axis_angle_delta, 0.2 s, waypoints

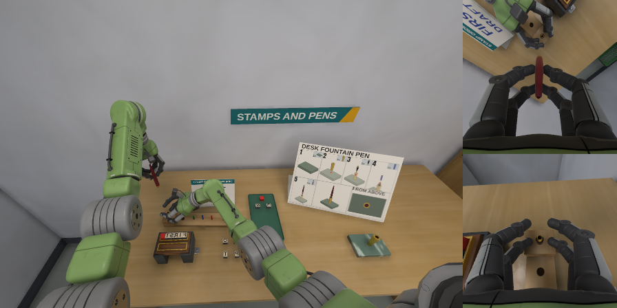R 616 189 75, 13 81 -57, 99 -16 0, 25, tips 18 -21 147, 18 20 147, -18 21 147, -18 -21 147. L 671 214 262, 0 0 -100, -52 85 0, 8, tips 18 11 146, 18 -14 146, -18 -6 146, -18 4 146. Base. Camera 120 -11 803, 75 -11 -66, -15 -99 0

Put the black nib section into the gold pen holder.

right position: 0.0 0.6 -0.4; rotation: -0.39 -0.52 -0.76 0.1; gripper: 2.6; thumb: 0.0 0.0 0.0; index: 0.0 0.1 0.0; middle: 0.0 0.0 0.0; ring: 0.0 0.0 0.0
left position: 0.0 0.0 0.0; gripper: 0.0; thumb: 0.0 -1.1 -0.5; index: 0.0 1.7 -0.7; middle: 0.0 1.7 -0.9; ring: 0.0 -1.8 -0.9
